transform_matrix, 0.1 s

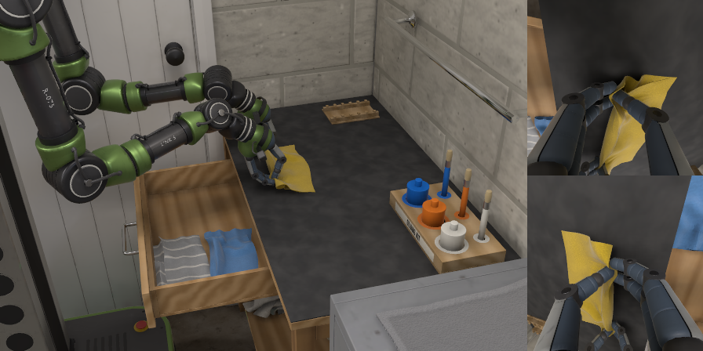R 548 -33 830, 28 0 -96, -96 -7 -28, 0, tips 0 -10 143, 12 2 145, -12 1 146. L 564 133 819, 16 -1 -99, 99 6 16, 0, tips 0 5 146, 12 -6 147, -12 -6 147. Base. Camera 278 -1309 1649, 17 83 -53, 97 -22 -5
right matrix: 0.062 -0.958 0.280 0.548 -0.998 -0.065 -0.003 -0.033 0.021 -0.279 -0.960 0.830; gripper: 0.000; thumb: 0.000 -0.010 0.143; index: 0.012 0.002 0.145; middle: -0.012 0.001 0.146
left matrix: -0.058 0.985 0.162 0.564 0.998 0.060 -0.006 0.133 -0.015 0.161 -0.987 0.819; gripper: 0.000; thumb: 0.000 0.005 0.146; index: 0.012 -0.006 0.147; middle: -0.012 -0.006 0.147
base: 0.000 0.000 0.000

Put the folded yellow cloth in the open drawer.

right matrix: 0.062 -0.961 0.270 0.532 -0.998 -0.066 -0.005 -0.027 0.022 -0.270 -0.963 0.829; thumb: 0.000 0.013 0.130; index: 0.012 -0.018 0.134; middle: -0.012 -0.019 0.134
left matrix: -0.066 0.978 0.196 0.548 0.998 0.069 -0.007 0.137 -0.020 0.195 -0.981 0.826; thumb: 0.000 -0.024 0.127; index: 0.012 0.017 0.134; middle: -0.012 0.018 0.134
